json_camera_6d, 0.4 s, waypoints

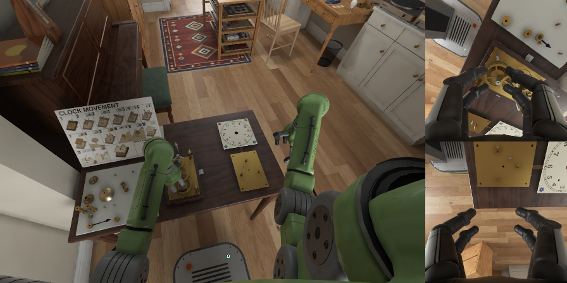R 303 37 765, 0 57 82, -22 -80 56, 69, tips 18 -43 147, 18 42 147, -18 42 147, -18 -42 146. L -159 173 753, 1 57 82, -68 -60 42, 28, tips 19 22 146, 18 -22 146, -18 -22 147, -18 22 146. Base. Camera 858, 0 -57 -82
{"right": {"position": [0.303, 0.037, 0.765], "rotation": [-0.976, 0.177, -0.124, -0.216, -0.803, 0.555], "gripper": 0.069, "thumb": [0.018, -0.043, 0.147], "index": [0.018, 0.042, 0.147], "middle": [-0.018, 0.042, 0.147], "ring": [-0.018, -0.042, 0.146]}, "left": {"position": [-0.159, 0.173, 0.753], "rotation": [-0.732, 0.564, -0.383, -0.682, -0.599, 0.420], "gripper": 0.028, "thumb": [0.019, 0.022, 0.146], "index": [0.018, -0.022, 0.146], "middle": [-0.018, -0.022, 0.147], "ring": [-0.018, 0.022, 0.146]}, "base": [0.000, 0.000, 0.000]}

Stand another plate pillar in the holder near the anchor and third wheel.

{"right": {"position": [0.303, 0.037, 0.765], "rotation": [-0.976, 0.177, -0.123, -0.216, -0.803, 0.556], "gripper": 0.070, "thumb": [0.018, -0.043, 0.146], "index": [0.018, 0.043, 0.147], "middle": [-0.018, 0.043, 0.147], "ring": [-0.018, -0.043, 0.146]}, "left": {"position": [-0.313, 0.201, 0.749], "rotation": [-0.731, 0.560, -0.389, -0.682, -0.602, 0.415], "gripper": 0.028, "thumb": [0.019, 0.022, 0.146], "index": [0.018, -0.022, 0.146], "middle": [-0.018, -0.021, 0.147], "ring": [-0.018, 0.021, 0.146]}, "base": [0.000, 0.000, 0.000]}
